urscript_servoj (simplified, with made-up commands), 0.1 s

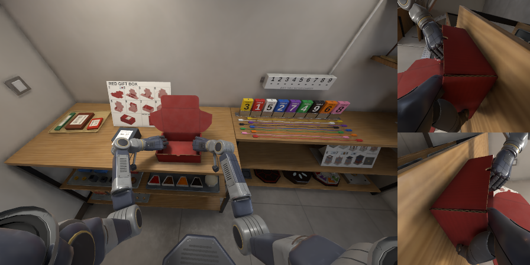R joints -28 27 14 71 26 -53 -98, 600 29 847, 67 -2 -75, 3 100 0, 6, tips 13 36 124, 21 57 124, 4 58 125, -12 59 121, -28 60 109. L joints 23 25 1 71 55 -77 -126, 590 261 851, 67 -1 -74, -9 99 -10, 4, tips 12 -41 121, 20 -59 124, 4 -61 124, -12 -63 122, -28 -64 110. Torso joints 612. Base. Head 4 46. Camera 113 6 1474, 69 5 -72, 7 -100 0
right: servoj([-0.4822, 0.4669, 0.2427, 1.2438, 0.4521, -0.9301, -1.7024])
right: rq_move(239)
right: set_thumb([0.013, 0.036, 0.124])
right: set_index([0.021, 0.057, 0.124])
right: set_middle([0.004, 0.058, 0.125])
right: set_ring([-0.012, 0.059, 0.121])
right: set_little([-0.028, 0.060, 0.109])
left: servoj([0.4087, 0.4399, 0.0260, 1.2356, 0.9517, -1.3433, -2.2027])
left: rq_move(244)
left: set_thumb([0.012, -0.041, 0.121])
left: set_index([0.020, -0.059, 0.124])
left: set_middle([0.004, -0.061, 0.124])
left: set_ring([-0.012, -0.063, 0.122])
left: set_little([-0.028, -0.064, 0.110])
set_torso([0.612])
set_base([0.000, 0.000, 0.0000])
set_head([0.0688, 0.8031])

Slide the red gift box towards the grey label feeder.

right: servoj([-0.4908, 0.4652, 0.2385, 1.2438, 0.4579, -0.9228, -1.6984])
right: rq_move(255)
right: set_thumb([0.015, 0.047, 0.120])
right: set_index([0.020, 0.054, 0.124])
right: set_middle([0.004, 0.056, 0.124])
right: set_ring([-0.012, 0.058, 0.121])
left: servoj([0.4164, 0.4583, 0.0295, 1.1954, 0.9587, -1.3450, -2.2234])
left: rq_move(255)
left: set_thumb([0.017, -0.064, 0.110])
left: set_index([0.020, -0.047, 0.119])
left: set_middle([0.004, -0.056, 0.121])
left: set_ring([-0.012, -0.058, 0.121])
left: set_little([-0.028, -0.061, 0.109])
set_head([0.0678, 0.8031])
